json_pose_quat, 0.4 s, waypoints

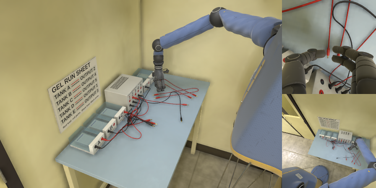R 799 -518 49, -5 4 -100, -75 66 6, 16, tips 0 -20 159, 15 18 160, -15 19 160. Base. Camera 136 843 1016, 43 -71 -55, -86 -51 -2
{"arm": {"position": [0.799, -0.518, 0.049], "rotation": [0.014, 0.411, -0.911, -0.028], "gripper": 0.016, "thumb": [0.000, -0.020, 0.159], "index": [0.015, 0.018, 0.160], "middle": [-0.015, 0.019, 0.160]}, "base": [0.000, 0.000, 0.000]}

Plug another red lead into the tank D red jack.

{"arm": {"position": [0.798, -0.516, 0.003], "rotation": [0.010, 0.419, -0.907, -0.032], "index": [0.015, 0.019, 0.160]}}
